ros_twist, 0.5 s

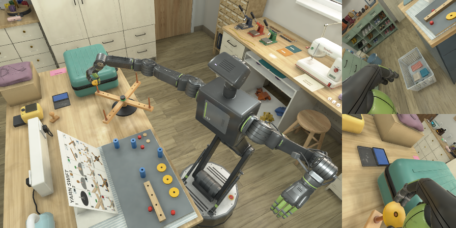R 382 -824 166, -6 -2 -100, 42 -91 -1, 44, tips 15 15 124, 24 74 125, 6 75 125, -10 42 59, -21 41 54. L 200 473 206, 0 1 -100, -98 17 0, 96, tips 15 12 123, 21 -106 124, 4 -106 125, -13 -107 122, -28 -104 102. Base. Camera 814 460 1150, -46 -52 -72, -75 66 0

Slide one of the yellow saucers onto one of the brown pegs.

right_twist: {linear: {x: -0.002, y: -0.004, z: -0.007}, angular: {x: 0.00, y: 0.00, z: 0.00}}
right_gripper: {position: 0.029}
right_thumb: {thumb_x: 0.000, thumb_y: 0.000, thumb_z: 0.000}
right_index: {index_x: 0.000, index_y: 0.000, index_z: 0.000}
right_middle: {middle_x: 0.000, middle_y: 0.000, middle_z: 0.000}
right_ring: {ring_x: 0.000, ring_y: 0.000, ring_z: 0.000}
right_little: {little_x: 0.000, little_y: 0.000, little_z: 0.000}
left_twist: {linear: {x: 0.000, y: 0.000, z: 0.000}, angular: {x: 0.00, y: 0.00, z: 0.00}}
left_gripper: {position: 0.096}
left_thumb: {thumb_x: 0.000, thumb_y: 0.000, thumb_z: 0.000}
left_index: {index_x: 0.000, index_y: 0.000, index_z: 0.000}
left_middle: {middle_x: 0.000, middle_y: 0.000, middle_z: 0.000}
left_ring: {ring_x: 0.000, ring_y: 0.000, ring_z: 0.000}
left_little: {little_x: 0.000, little_y: 0.000, little_z: 0.000}
cmd_vel: {linear: {x: 0.000, y: 0.000}, angular: {z: 0.000}}
